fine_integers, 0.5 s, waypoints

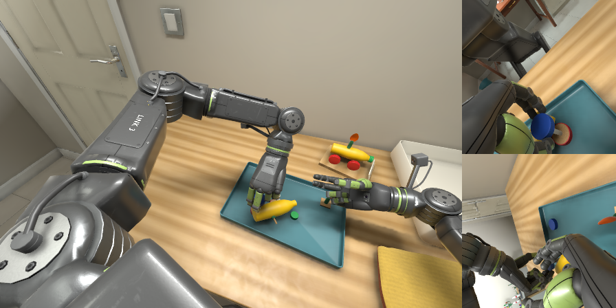R 465 43 969, -61 72 34, 33 62 -71, 50, tips 15 14 124, 24 79 125, 6 79 126, -10 40 66, -22 39 60. L 379 176 881, -2 -3 -100, 99 17 -2, 36, tips 15 -22 124, 24 -73 125, 5 -73 125, -11 -43 56, -22 -42 51. Base. Camera 89 51 1347, 57 44 -70, 61 -79 0
46496,4283,96938,-9337,-7954,-84,5006,1487,1428,12444,2368,7949,12527,649,7920,12557,-990,4005,6570,-2165,3881,5952,37939,17597,88114,20240,23935,-530,3593,1508,-2222,12406,2374,-7288,12534,485,-7343,12528,-1051,-4333,5569,-2213,-4208,5075,0,0,0

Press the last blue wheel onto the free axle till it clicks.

46805,4101,96946,-9506,-9358,-923,4974,1483,1461,12441,2364,7945,12525,602,7938,12556,-997,4020,6559,-2141,3875,5952,38024,17582,88671,20243,23935,-520,4746,1508,-1518,12407,2373,-7770,12533,598,-7752,12530,-937,-3925,6327,-2098,-3958,5801,-4,6,1
